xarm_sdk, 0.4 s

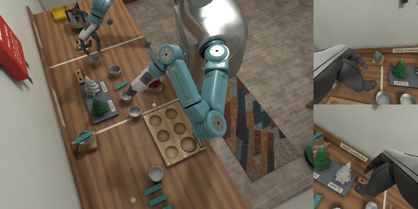R 597 -19 223, -4 26 -97, 98 20 1, 21, tips 15 21 124, 15 72 125, 7 43 73. L 451 273 274, 31 -33 -89, -73 -68 0, 23, tips 16 -21 124, 15 -73 126, 6 -44 74. Base. Camera 473 770 1017, -11 -47 -87, -97 24 0
right.set_servo_cartesian([596.7, -19.2, 223.4, 179.5, -15.1, 101.6])
right.set_gripper_position(190)
right.move_thumb(15.4, 21.4, 124.1)
right.move_index(14.8, 72.5, 125.1)
right.move_middle(6.6, 43.2, 73.4)
left.set_servo_cartesian([451.2, 273.2, 273.9, -179.7, -26.8, -47.3])
left.set_gripper_position(200)
left.move_thumb(15.7, -20.5, 124.4)
left.move_index(15.3, -72.6, 125.7)
left.move_middle(5.8, -43.7, 73.7)
base.move(0.0, 0.0, 0.0)

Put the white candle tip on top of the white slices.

right.set_servo_cartesian([587.6, -27.3, 225.3, 180.1, -15.1, 101.6])
right.set_gripper_position(191)
right.move_thumb(15.2, 21.9, 124.0)
right.move_index(14.7, 71.6, 125.1)
right.move_middle(6.6, 43.2, 73.7)
left.set_servo_cartesian([451.7, 273.6, 273.5, -179.8, -26.8, -47.2])
left.set_gripper_position(194)
left.move_thumb(15.8, -19.9, 124.4)
left.move_index(15.2, -71.9, 125.6)
left.move_middle(5.8, -43.8, 74.0)
